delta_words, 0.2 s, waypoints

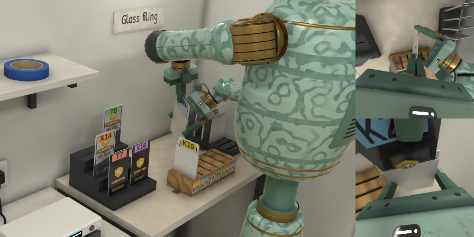R 77 717 1713, -74 64 -22, -52 -32 79, 93. L 74 612 1688, 11 98 13, 85 -16 50, 1. Base. Camera 875, 4 38 93, 99 -10 0

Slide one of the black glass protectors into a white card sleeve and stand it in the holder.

R right 0 close 10 L down 18 away 7 tipaway 0 close 1 B500500500
